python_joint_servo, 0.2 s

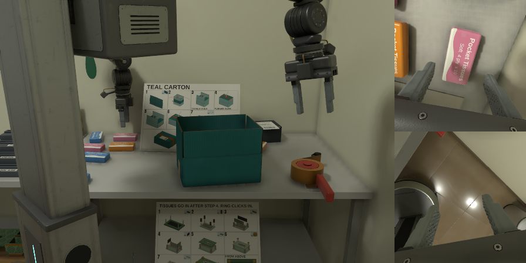R joints 106 48 -124 130 -77 -10 -18, 398 -371 317, 3 -19 -98, 14 -97 19, 63. L joints 69 56 -120 66 -42 7 61, 448 574 87, 0 0 -100, 71 71 0, 72. Torso joints 930. Base. Camera -384 -771 517, 66 69 -30, 72 -69 -1
right.servo_j([1.848, 0.833, -2.167, 2.277, -1.337, -0.169, -0.319])
right.gripper.move(0.063)
left.servo_j([1.209, 0.983, -2.086, 1.151, -0.737, 0.116, 1.057])
left.gripper.move(0.072)
torso.move(0.930)
base.move(0.000, 0.000, 0.000)

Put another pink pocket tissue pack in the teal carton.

right.servo_j([1.848, 0.832, -2.167, 2.275, -1.337, -0.168, -0.320])
left.servo_j([1.132, 0.931, -2.079, 1.052, -0.683, 0.149, 1.046])
